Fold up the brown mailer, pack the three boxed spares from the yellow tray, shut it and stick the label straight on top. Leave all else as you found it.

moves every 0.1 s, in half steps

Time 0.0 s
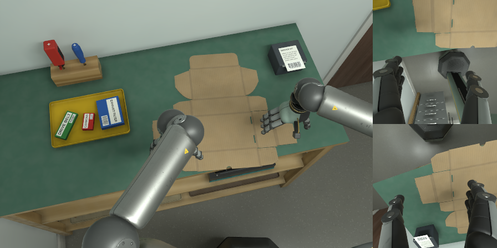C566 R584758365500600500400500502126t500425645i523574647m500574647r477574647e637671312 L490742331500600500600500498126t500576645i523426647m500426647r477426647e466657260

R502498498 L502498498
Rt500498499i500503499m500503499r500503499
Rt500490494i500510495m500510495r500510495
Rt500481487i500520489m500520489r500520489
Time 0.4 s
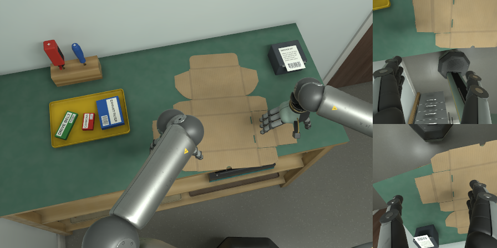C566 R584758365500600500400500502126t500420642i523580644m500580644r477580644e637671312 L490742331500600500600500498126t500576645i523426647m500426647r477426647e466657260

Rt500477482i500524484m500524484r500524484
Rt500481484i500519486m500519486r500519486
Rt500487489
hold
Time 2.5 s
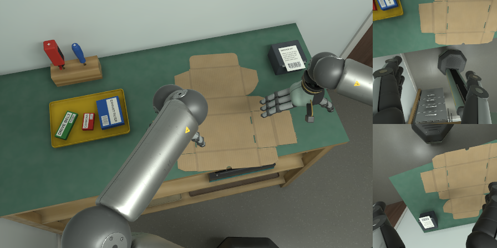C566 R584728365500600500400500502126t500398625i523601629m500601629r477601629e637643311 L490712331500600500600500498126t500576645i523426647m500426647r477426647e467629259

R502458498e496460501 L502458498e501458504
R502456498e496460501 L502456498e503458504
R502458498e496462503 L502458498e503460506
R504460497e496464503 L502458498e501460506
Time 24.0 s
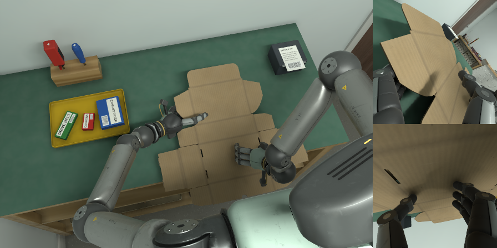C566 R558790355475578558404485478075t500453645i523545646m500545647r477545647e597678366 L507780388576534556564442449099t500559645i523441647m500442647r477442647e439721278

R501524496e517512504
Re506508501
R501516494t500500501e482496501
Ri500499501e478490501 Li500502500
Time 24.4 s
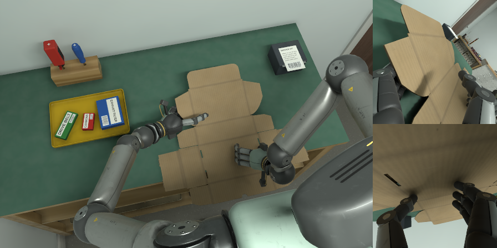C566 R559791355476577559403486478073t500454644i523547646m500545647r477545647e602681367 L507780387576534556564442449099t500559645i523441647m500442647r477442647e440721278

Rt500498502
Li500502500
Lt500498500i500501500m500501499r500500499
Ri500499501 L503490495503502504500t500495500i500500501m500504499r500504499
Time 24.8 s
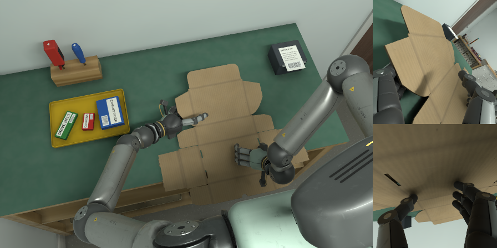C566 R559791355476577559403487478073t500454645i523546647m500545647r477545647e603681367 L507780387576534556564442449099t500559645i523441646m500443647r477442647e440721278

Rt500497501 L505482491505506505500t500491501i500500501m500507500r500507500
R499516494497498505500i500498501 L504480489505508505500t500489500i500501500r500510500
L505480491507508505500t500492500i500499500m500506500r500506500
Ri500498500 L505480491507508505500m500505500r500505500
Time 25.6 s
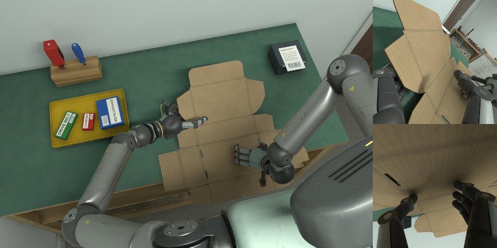C566 R558791355476578558403487478073t500454645i523546647m500545647r477545647e603681367 L508772381580534550560453435080t500548645i523441647m500450646r477456646e434715275

L511468450514526512500t500474497i500517502m500517500r500513500
Rt500495501 L510472444516528514500t500478495i500517500m500518499r500515498
Ri500497500 L509480442516530512500t500511501i500507499m500501500r500497500
L509486440518530509500t500520502i500499499m500493500r500489500
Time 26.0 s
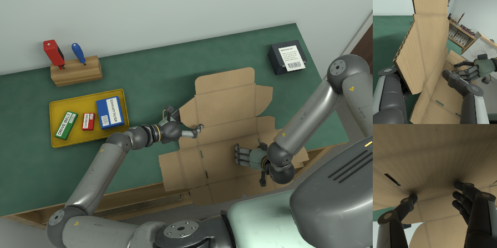C566 R558791355476578558403487478074t500454645i523546647m500545647r477545647e603681367 L509766369585536537549467419043t500526643i523461647m500464646r477466646e428708273

L507490442518528509500t500522502i500494499m500488500r500484500
L504492447518528509500i500495499m500491499r500488499
L504496447519528507500m500494500r500496500
Rt500494501 L507502442523524507500r500502500
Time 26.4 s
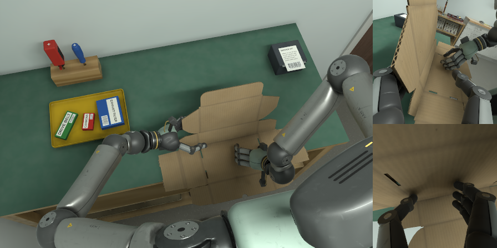C566 R558791355476578558403487478074t500454645i523546646m500545647r477545647e603681367 L509764356590538524532483407077t500546645i523452646m500451646r477451646e425703271

L511508438523518507500t500501500m500499500
L512512433519512505500i500503500m500503500r500504500
L512514444513508504500i500503500m500504500r500505500
Ri500496501 L504504501496498499500m500504500r500506500
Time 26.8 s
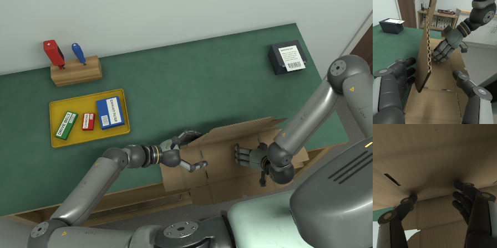C566 R558791355476578558403487478074t500454645i523546646m500545647r477545647e604681367 L511767343590538521523498403077t500547645i523454646m500452646r477451646e422700264

L495494561479486493500r500507500e510512537
Rt500494501 L493494586472480490500r500506501e515516542
Rt500494500i500497500 L494502580472476490500e519524533
L496510569476474491500
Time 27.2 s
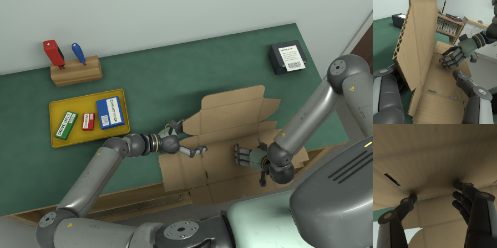C566 R558791355476578558403487478074t500453645i523545647m500545647r477545647e604681367 L509766358589536526535480409075t500547645i523455646m500454646r477456647e425704272

Rt500499500i500498500m500499500r500499500 L497518559478472491500
Rt500504500i500497500m500497500r500497500 L498522555480470489500i500500501r500499500
Rt500506500i500496500m500496500r500496500 L498524555482470491500r500497500
Rm500498500r500498500 L498524555482470491500
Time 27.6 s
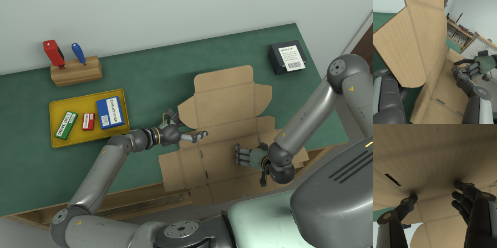C566 R559791355476578558404487477070t500455644i523547646m500543647r477543647e603681367 L509771371585535539551463422075t500547645i523454647m500454646r477457647e430711274

Rt500503501i500496501 L500522551482470491500
Rt500501501m500501500r500501500 L501512530489482494500
Ri500496500m500502500r500502500 L502504510496494499500
Rt500500501i500497500
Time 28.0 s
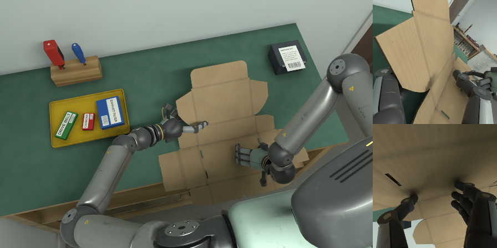C566 R559791355475578558404486477070t500455644i523547647m500543647r477543647e603680367 L508774378581534548559454434075t500547645i523454647m500454646r477455647e434715275

Rt500500501 L502498500
hold
Rt500499501m500501500r500501500
L502500502
Li500500499
L502500502
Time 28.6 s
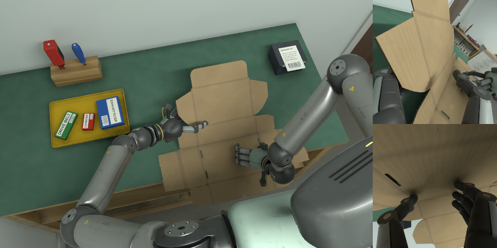C566 R559791355476578558403487477072t500455644i523547646m500544647r477544647e603681367 L508774378581535548559454434075t500547645i523454647m500454646r477455647e434715275

hold
hold
L490508489501508504500t500499500i500502500m500502500r500501499
L480520477501518508500t500495500i500506500m500505500r500505499
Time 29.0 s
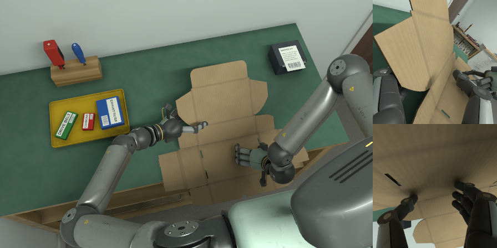C566 R559791355476578558403487478072t500455644i523547646m500544647r477544647e603681367 L508775377581535546558455432075t500547645i523455646m500454646r477455647e433715276

L475524471503522510500t500492500i500509500m500509500r500508500
L478522473503522510500t500489500i500511500m500511500r500505500
L478522473502520510500t500496500i500505500m500505500r500505500
L477522471502520510500t500495500i500505500m500505500r500505500
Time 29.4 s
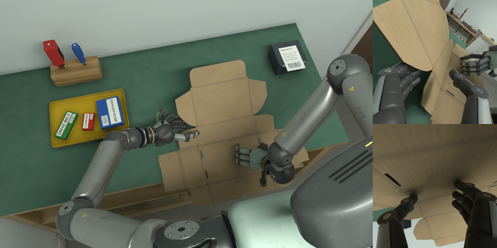C566 R559791355476578558403487478072t500455644i523547646m500544647r477544647e603681367 L502780371585540534549460423056t500539645i523464646m500464646r477462646e432711280

L479522471502520510500t500499500i500500501m500500501r500501500
L480518473502520510500t500492499i500504500m500504500r500503500
L491502465t500499500i500501500m500501500r500501500
L504484457500504502500t500497500i500502500m500502500r500502500
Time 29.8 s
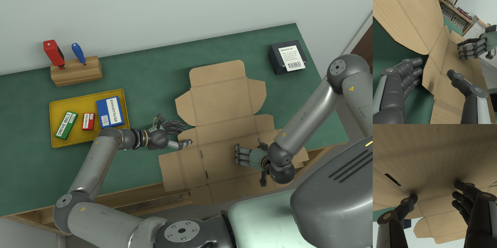C566 R559791355476578558403487477072t500455644i523547646m500544647r477544647e603681367 L497783364586545523542464417051t500535645i523466647m500466647r477465646e430708281

L513472455t500500501r500502500
L523464464t500499500e479480467
L535464476t500501500m500503499
L544468485t500500499
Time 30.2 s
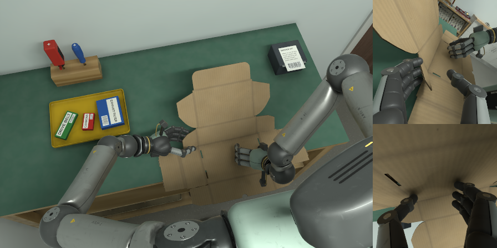C566 R559791355476578558403487477072t500454644i523547646m500544647r477544647e603681367 L502777356586546523541464416051t500534645i523467647m500465647r477467647e426704273

L552478494498498500500m500503499
L555486502498496502500
L556496512499494506500
L552504520498490510500m500502500
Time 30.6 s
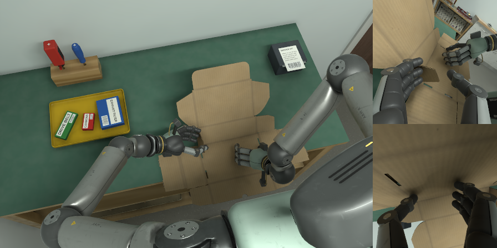C566 R559791355476578558403487478072t500455644i523547646m500544647r477544647e603681367 L513774356584548525545464418050t500534644i523467647m500467646r477467647e427706273

L551514527496488513500
L538516524496490511500
L490500498500500500500t500500501
R497512492 L443484468504512489500
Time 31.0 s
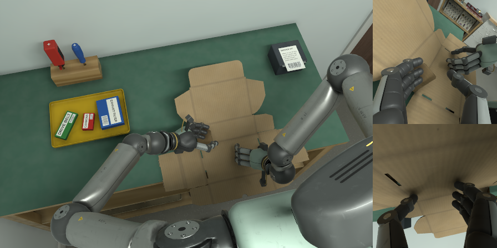C566 R559791355476578558403487477072t500455644i523547646m500544647r477544647e603681367 L518776359580553528551465421048t500535644i523467647m500469646r477467647e429709275

R485502494490498502500e499484504 L415486458504514487500e469460470
R473490494481498497500e521482507 L415496458504512489500m500499501e472462474
R461488498475496494500e527488502 L433502446503504493500
R460490500474496492500t500499500i500501500m500501500r500501500e523494503 L460504425504498499500m500499500
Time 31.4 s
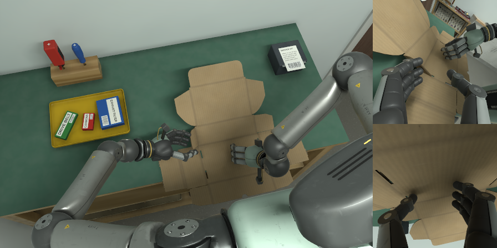C566 R554790355479585548403488478073t500453645i523545646m500544647r477544647e607680368 L501774350586546524542464417049t500535645i523467647m500468647r477467647e422701267

R460492500472496490500t500499500i500501500e518502499 L500508411510490502500
R462494500472496488500e510508498 L537512409517482504500
R464494502474498488500e492502499 L555514413519476503500
R464498505474498488500 L559516412519474505500
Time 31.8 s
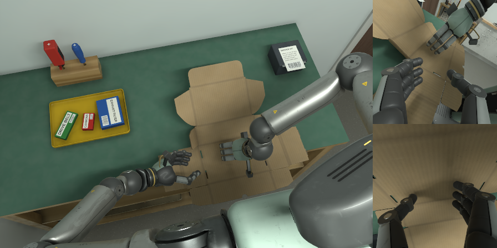C566 R545789355486594530403492478074t500453645i523545646m500545647r477545647e608680368 L506777331581544539553474419049t500534645i523467647m500467647r477467647e419695250

R476506504483498493500 L559516412519474505500
R494516499 L559516412519476503500
R504520497 L559516412519476503500
R504518499 L560516414519474505500
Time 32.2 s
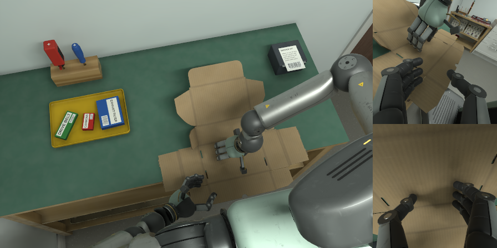C566 R542792355489597522403494478074t500453645i523545646m500545647r477545647e606681367 L518780312571540559568486428049t500534645i523467647m500467646r477467647e422697238

R504514499 L558518416519476505500
L556524419517476505500
L552536433515480504500
L549548450510484502500e565566464
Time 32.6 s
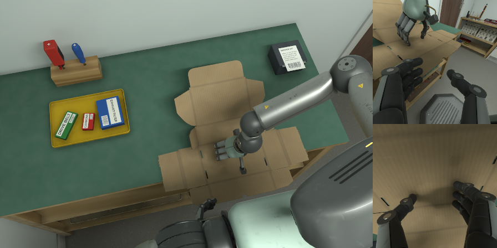C566 R542792355490597523403495478075t500453645i523545646m500545647r477545647e605682367 L530786295558533574580497440049t500534645i523467647m500467646r477467647e434710226

L542566469509490503500
Ri500500501 L534580487504494501500
L532592499
L529586504
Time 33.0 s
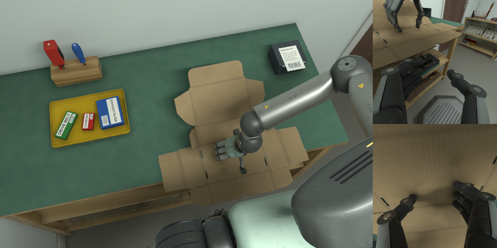C566 R542792355490597522403495478075t500453645i523545646m500545647r477545647e605682367 L538803291553530579583500444049t500534645i523467647m500467646r477467647e449724222

Rt500500501 L517556504
L506518501
Rt500500501
hold
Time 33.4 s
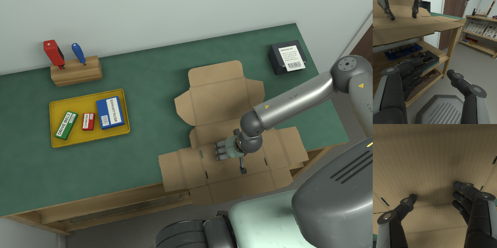C566 R542792355490597522403495478074t500453645i523545647m500545647r477545647e605682367 L540810292553531579583500444049t500534645i523467647m500467646r477467647e454728223

L500498502
Ri500501501 L505498517
L507500535
L509498543
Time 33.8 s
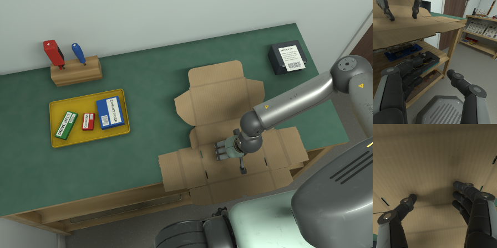C566 R542792355490597522403495478074t500453645i523545647m500545647r477545647e605682367 L541810296553531579583500444049t500534645i523467647m500467646r477467647e454729224

L509492543
L505470534498500502500e482496517
L499446522496500503500e463480512
L496432515489500508500e454468505
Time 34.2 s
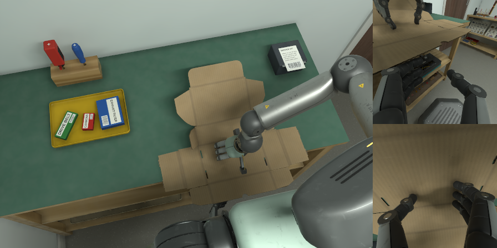C566 R542792355490597522403495478074t500453645i523545647m500545647r477545647e605682367 L541804303553533578583500444049t500534645i523468647m500467646r477467647e450728228

Ri500501500 L496430515485500510500i500499500e454464505
L495436521484508513500
L490444530484516513500
L485452537486524512500
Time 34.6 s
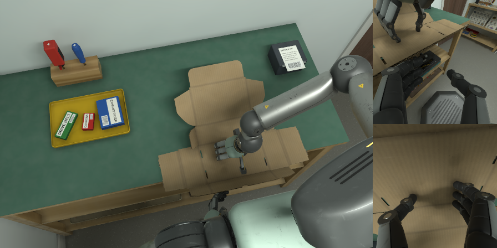C566 R542792355490597522403495478074t500453645i523545647m500545647r477545647e605682367 L540791306554546570580499439049t500534645i523468647m500467646r477467647e440720231

L482462541488528512500i500498500
L482472543486530514500
L482480543486530516500i500496500
L482486541485528519500
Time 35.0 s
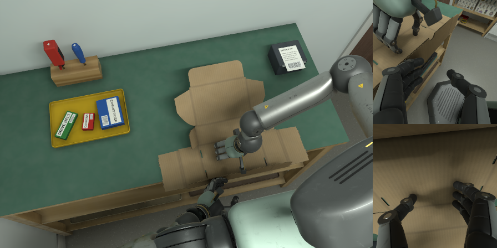C566 R542792355490597522403495478074t500453645i523545646m500545647r477545647e605682367 L536785314561559553565500424049t500534645i523469646m500467646r477467647e430712243

L483490535485522519500i500495500
L495498509495506505500
L509508482507488491500i500494500
L517516465512478486500
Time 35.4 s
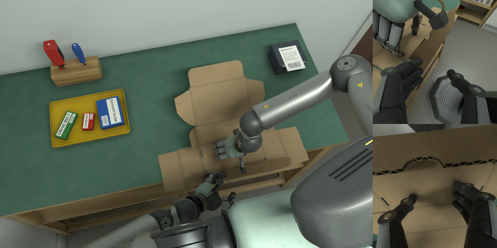C566 R542792355490597522403495478074t500453645i523545646m500545647r477545647e605682367 L535784316562563548561500421049t500534645i523467646m500468646r477467647e428710246

L519518463514476486500
L519528463514474486500
L519534463514474488500
Rt500501500 L520540458515474490500
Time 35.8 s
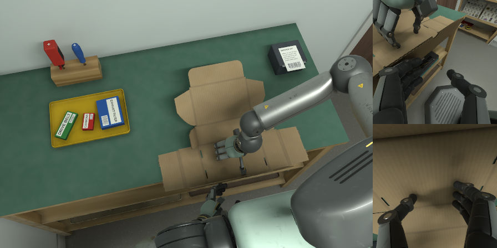C566 R542792355490597522403495478074t500453645i523545646m500545647r477545647e605682367 L538788309558552563574500432049t500534645i523465646m500467646r477467647e436717234

Ri500501501 L522542458513474490500i500500501
L514526474507484495500i500502500
Li500503500
Rt500499500 L502500500
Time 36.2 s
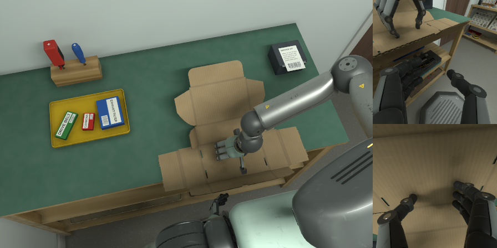C566 R542792355489597522403494478074t500453645i523546647m500545647r477545647e605682367 L541795303551543575583500444049t500534645i523465647m500467646r477467647e445723227

L502500500500500500500
hold
Rt500500501 L495498497
L464496491e471476507
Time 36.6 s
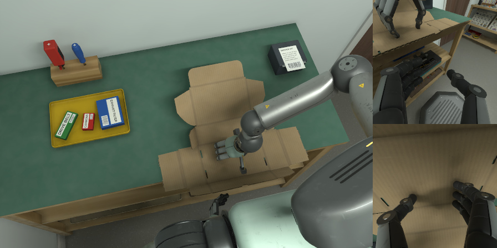C566 R542792355489597522403494478075t500453644i523545647m500545647r477545647e606682367 L541795303551543575583500444049t500534645i523466647m500467646r477467647e444723227

L429496485502502502500
L413498487507506503500
L412502491513508504500
L412504495521512505500
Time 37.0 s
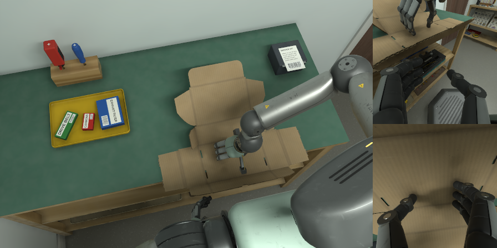C566 R542792355489597522403494478075t500453645i523545647m500545647r477545647e605682367 L523795300552541575581505441049t500534645i523466647m500467646r477467647e434712228

L417500501521514507500
Ri500502500 L443482521510516511500
L474462538494516513500
L489456548486518514500
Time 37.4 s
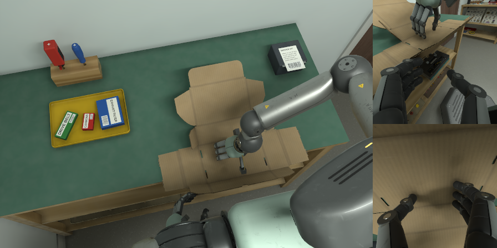C566 R542792355490597522403495478075t500453645i523545647m500545647r477545647e605682367 L510791304558540571573514433049t500534645i523467646m500467646r477467647e426702233

L495458549484522515500
L505462548488526512500
L515468546491528509500
L530476540495524507500
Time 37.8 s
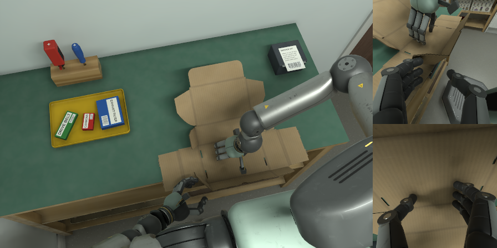C566 R542792355490597522403495478074t500453645i523546646m500545647r477545647e605682367 L510784313564550557560514421049t500534645i523468646m500467646r477467647e420693240

L545482530499516504500
L558490509498508502500
L564496496497502505500
L563500486494498511500e514534512
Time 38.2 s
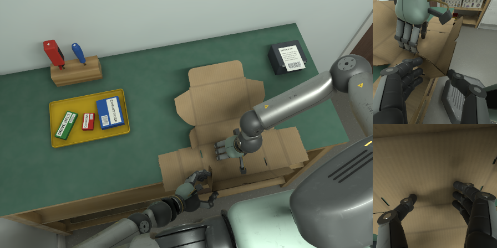C566 R542792355490597522403495478074t500453645i523546646m500545647r477545647e605682367 L519781317568554549551514415049t500535645i523466647m500467646r477467647e422699243

L550502484490498516500e514530512
L500498498498500502500e498496502
R506512499 L449496510508502487500
R523500503 L420500504510502486500
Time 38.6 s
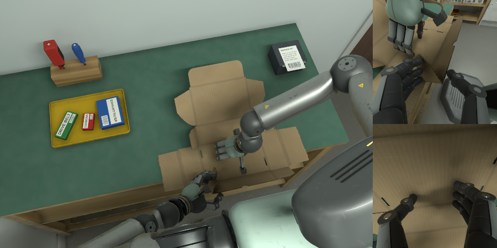C566 R542792355490597522403495478074t500454645i523546646m500545647r477545647e605682367 L522781316567556549551514415050t500535645i523466647m500467646r477467647e422698244

R544488507i500501501 L416506495506500489500
R561484513 L439506485506494487500
R573488515i500499500e572476505 L462508474509488480500
R577494513i500498500 L475510467512486476500
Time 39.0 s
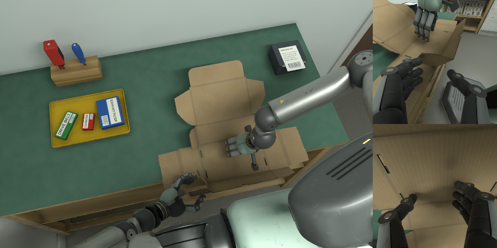C566 R554790358489597522403494478074t500453645i523547647m500545647r477545647e618678368 L507783314571545555556512418049t500535645i523466647m500467646r477467647e419691240

R571496513 L477510467514484476500
R544506509 L479510469514482474500
R515514504 L481510469514482474500
R502518500 L481510469514482474500
